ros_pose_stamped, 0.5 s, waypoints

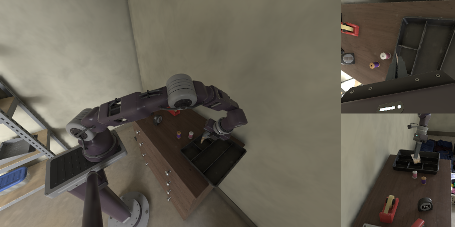R 571 -191 98, 15 44 -88, 45 -83 -34, 2. Camera 163 -393 597, 48 61 -64, 79 -62 0
pose: {position: {x: 0.5711, y: -0.1907, z: 0.0975}, orientation: {x: -0.948, y: -0.208, z: -0.124, w: 0.207}}
gripper: {position: 0.0024}

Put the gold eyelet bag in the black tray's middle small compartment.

pose: {position: {x: 0.5707, y: -0.1915, z: 0.0901}, orientation: {x: -0.947, y: -0.211, z: -0.123, w: 0.207}}
gripper: {position: 0.0000}
